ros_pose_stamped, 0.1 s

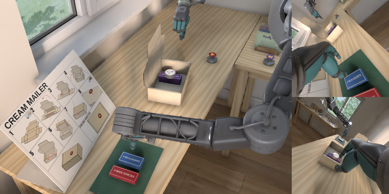R 407 -203 155, 1 34 -94, 11 93 34, 16, tips 16 25 125, 16 68 125, 6 44 74, -10 41 66. L 498 384 83, 18 -3 -98, 17 99 0, 33, tips 15 -13 124, 15 -80 126, 6 -43 74, -10 -41 65. Base. Camera 320 1049 873, 16 -74 -66, -98 -19 -2
right_pose: {position: {x: 0.4075, y: -0.2035, z: 0.1548}, orientation: {x: -0.054, y: -0.983, z: -0.173, w: 0.004}}
right_gripper: {position: 0.0159}
right_thumb: {thumb_x: 0.0155, thumb_y: 0.0250, thumb_z: 0.1246}
right_index: {index_x: 0.0155, index_y: 0.0684, index_z: 0.1251}
right_middle: {middle_x: 0.0064, middle_y: 0.0435, middle_z: 0.0741}
right_ring: {ring_x: -0.0097, ring_y: 0.0406, ring_z: 0.0660}
left_pose: {position: {x: 0.4983, y: 0.3838, z: 0.0830}, orientation: {x: 0.086, y: 0.992, z: -0.009, w: 0.092}}
left_gripper: {position: 0.0332}
left_thumb: {thumb_x: 0.0151, thumb_y: -0.0134, thumb_z: 0.1244}
left_index: {index_x: 0.0149, index_y: -0.0799, index_z: 0.1256}
left_middle: {middle_x: 0.0063, middle_y: -0.0433, middle_z: 0.0740}
left_ring: {ring_x: -0.0098, ring_y: -0.0406, ring_z: 0.0655}
base: {forward: 0.0000, left: 0.0000, turn_left: 0.000}

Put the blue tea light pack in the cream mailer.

right_pose: {position: {x: 0.4075, y: -0.2037, z: 0.1548}, orientation: {x: -0.054, y: -0.983, z: -0.173, w: 0.004}}
right_gripper: {position: 0.0161}
right_thumb: {thumb_x: 0.0159, thumb_y: 0.0248, thumb_z: 0.1245}
right_index: {index_x: 0.0150, index_y: 0.0683, index_z: 0.1258}
right_middle: {middle_x: 0.0063, middle_y: 0.0434, middle_z: 0.0737}
right_ring: {ring_x: -0.0097, ring_y: 0.0406, ring_z: 0.0661}
left_pose: {position: {x: 0.5076, y: 0.4203, z: 0.0590}, orientation: {x: 0.093, y: 0.992, z: -0.004, w: 0.091}}
left_gripper: {position: 0.0336}
left_thumb: {thumb_x: 0.0148, thumb_y: -0.0128, thumb_z: 0.1244}
left_index: {index_x: 0.0150, index_y: -0.0801, index_z: 0.1256}
left_middle: {middle_x: 0.0064, middle_y: -0.0433, middle_z: 0.0741}
left_ring: {ring_x: -0.0098, ring_y: -0.0404, ring_z: 0.0649}
base: {forward: -0.0002, left: -0.0001, turn_left: 0.000}
